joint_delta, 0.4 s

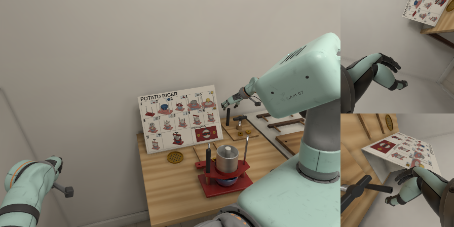R joints 59 62 -43 51 -89 59 74, 665 -449 138, 48 -23 -84, 43 90 0, 48, tips 12 8 105, 18 70 106, 4 68 106. L joints 14 93 0 106 94 -47 5, 521 441 271, 40 17 -90, -84 47 -28, 34, tips 12 -16 104, 18 -63 105, 4 -63 105. Torso joints 260. Base. Camera -83 376 745, 75 -44 -50, -54 -84 -7

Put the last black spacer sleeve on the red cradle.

R502470502449510497459489t500505500i500494500m500492500 L499500501500500500500500t500500500i500500500m500500500 B500500500
